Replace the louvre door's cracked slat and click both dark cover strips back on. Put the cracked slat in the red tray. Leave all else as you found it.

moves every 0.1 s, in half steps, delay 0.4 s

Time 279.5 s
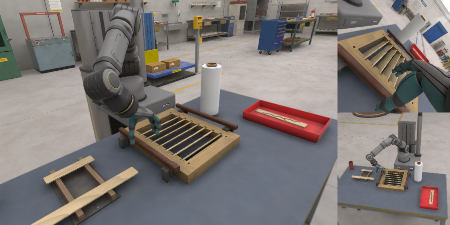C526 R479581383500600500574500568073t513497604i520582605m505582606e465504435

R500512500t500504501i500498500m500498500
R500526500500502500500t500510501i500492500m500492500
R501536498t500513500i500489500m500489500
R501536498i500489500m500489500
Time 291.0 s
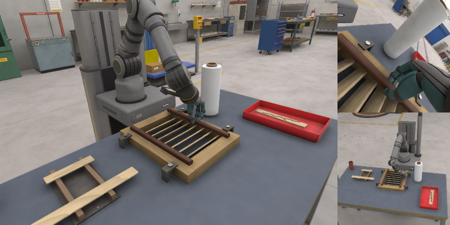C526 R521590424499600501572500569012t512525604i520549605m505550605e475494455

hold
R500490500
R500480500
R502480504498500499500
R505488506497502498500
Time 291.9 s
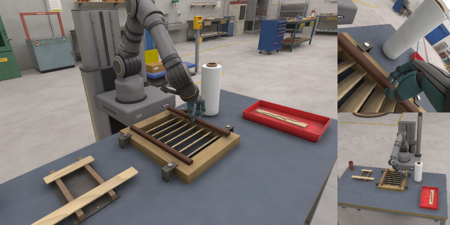C526 R522589424499600501572500569012t512525604i520549605m505550605e474493456

R500506500
R501510498
R498510496
R496506495
R495504494
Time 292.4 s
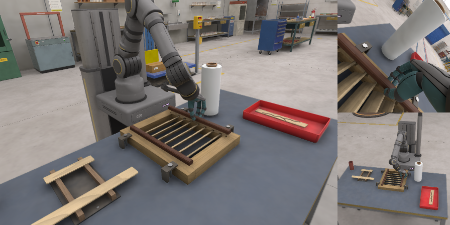C526 R522588425500600500573500568012t512525604i520549605m505550605e473492457

R495504494
R498504496
R500504500t500511497m500497500
R502506501
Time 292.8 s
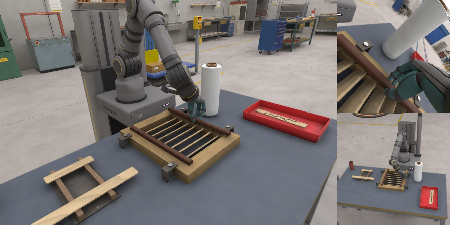C526 R522590425500600500573500568012t512525604i520549605m505550605e474493456

R502506501
R500504500
hold
hold
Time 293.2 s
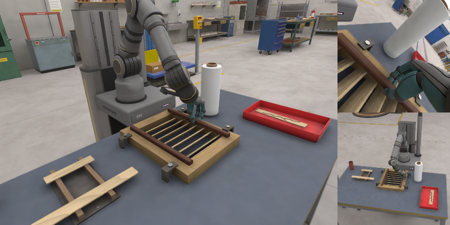C526 R522590424500600500573500568012t512525604i520549605m505550605e474493455

Rt500505499i499497499m500498499
R500498500t501500500i500499500m500499500
Rt500499500i500501500m500501500
Rt500499500i500502500m500502500
Rt500498500i500503500m500503500
R499496497t500498500i500503500m500503500
R499484497t500492500i500510500m500511500
R495470494501498498500t500487500i500515500m500515500
R482470483i500514500m500514499
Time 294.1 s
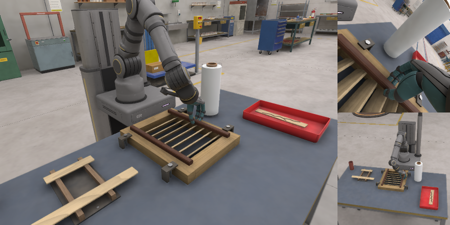C526 R522591424500600500573500568016t512523604i520551605m505551606e474493455

R471482471500498500500t501494500
R470498470m500503500
R475508476
R486516485
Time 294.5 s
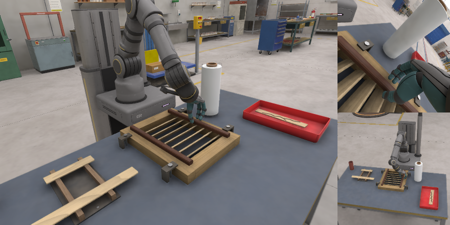C526 R522589424500600500573500569032t512516605i520560605m505561606e474493456

R494522491500498500500
R498526496m500499500
R498532496
Rm500498501
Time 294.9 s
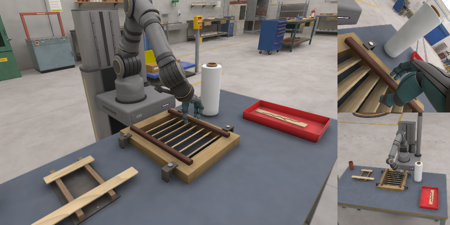C526 R517587420500600500572500569047t513510604i520569605m505569605e472493455

R498530496
Ri499500501m500498502
hold
Rm500497502
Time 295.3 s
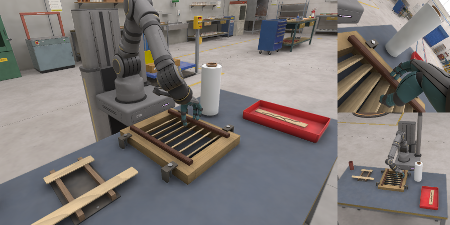C526 R516588419502600501571498570047t513510604i520569605m506570604e473494453

R499526497t500497500i499504502m500501503
R499508497t500491500i499510501m500507503
R498486499t500486500i499518500m500515502
R498460499t500483499i500519497m499523502
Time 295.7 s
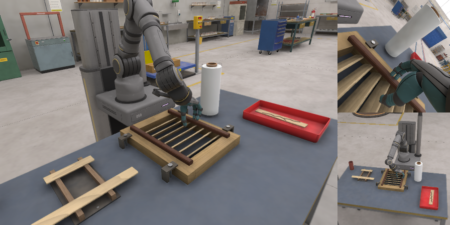C526 R516588419503600502571496570047t513510604i520569605m505570604e473494452

R494434501i500511498m499519499
R482418505i500503499m500507498
R469412510i500499500m500499499
R458414515
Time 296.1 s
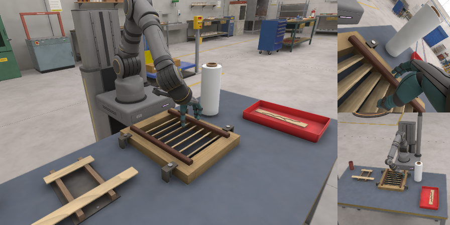C526 R516587419501600501571498570071t513499605i519584606m506580607e473494453

R453418516m500498500
R459436513
R472454510
R485474504
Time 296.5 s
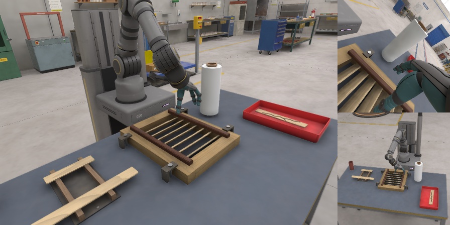C526 R513573420500600500572500570081t513490603i520589604m505591605e467489460

hold
hold
hold
hold
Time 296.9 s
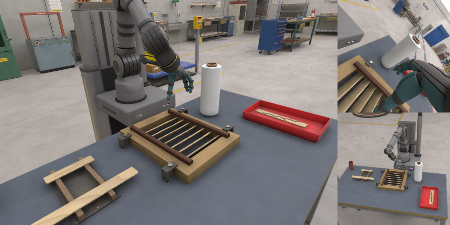C526 R506562422500600500572500570081t513490603i520589604m505590605e460486467

hold
hold
hold
hold
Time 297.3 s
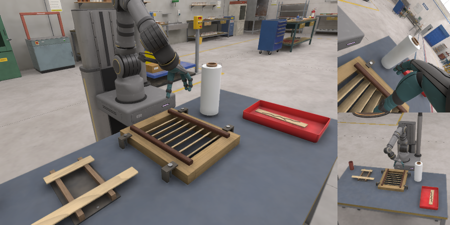C526 R506561423500600500572500570081t513490603i520589604m505590605e459485468

hold
hold
hold
hold
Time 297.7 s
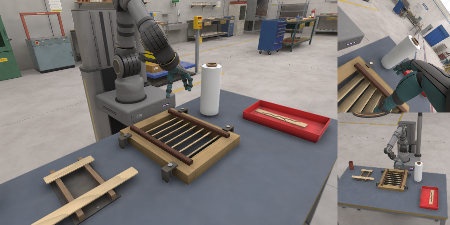C526 R506561423500600500572500570081t513490603i520589604m505590605e459485468

done
